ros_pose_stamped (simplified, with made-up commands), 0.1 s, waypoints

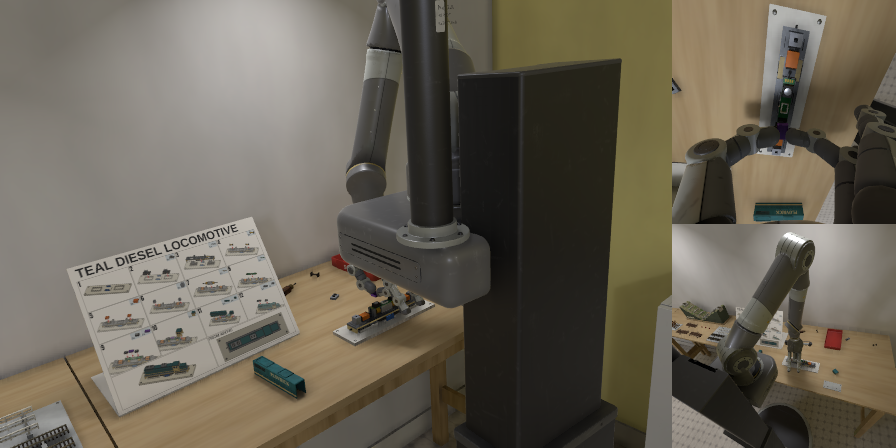R 394 -73 79, -3 0 -100, -98 -19 3, 6, tips 0 -17 158, 30 100 175, 0 12 160, -30 108 170. Base. Camera -531 580 596, 82 -50 -29, -54 -84 -9
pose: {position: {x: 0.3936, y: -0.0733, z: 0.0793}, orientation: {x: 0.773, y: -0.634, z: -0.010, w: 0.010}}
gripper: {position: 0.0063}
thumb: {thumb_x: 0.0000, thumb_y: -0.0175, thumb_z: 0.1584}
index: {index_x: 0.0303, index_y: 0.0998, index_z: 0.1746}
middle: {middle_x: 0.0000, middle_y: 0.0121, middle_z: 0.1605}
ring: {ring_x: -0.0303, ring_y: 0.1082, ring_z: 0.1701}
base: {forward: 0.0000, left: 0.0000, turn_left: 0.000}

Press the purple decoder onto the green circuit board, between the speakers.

pose: {position: {x: 0.3951, y: -0.0889, z: 0.0762}, orientation: {x: 0.748, y: -0.663, z: -0.007, w: 0.012}}
gripper: {position: 0.0007}
thumb: {thumb_x: 0.0000, thumb_y: -0.0118, thumb_z: 0.1541}
index: {index_x: 0.0303, index_y: 0.0994, index_z: 0.1749}
middle: {middle_x: 0.0000, middle_y: 0.0022, middle_z: 0.1545}
ring: {ring_x: -0.0303, ring_y: 0.1085, ring_z: 0.1703}
